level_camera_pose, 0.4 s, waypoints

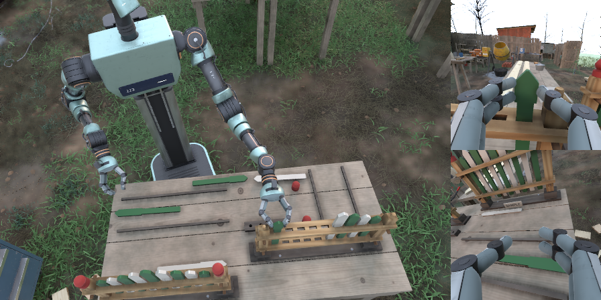R -551 1126 588, 36 48 -80, -93 25 -27, 38, tips 0 -28 145, 12 27 146, -12 26 146. L 105 1022 381, 9 -1 -100, -100 -1 -9, 28, tips 0 23 145, 12 -21 146, -12 -22 146. Base. Camera 1323, -6 82 56, 100 8 0
R362781397536548420407525473038t500500500i500500500m500500500 L526755345509499400400499491028t500500500i500500500m500500500 B500500500

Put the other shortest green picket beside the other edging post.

Rt500501500 L526756345509499400400499491018t500498500i500502500m500502500
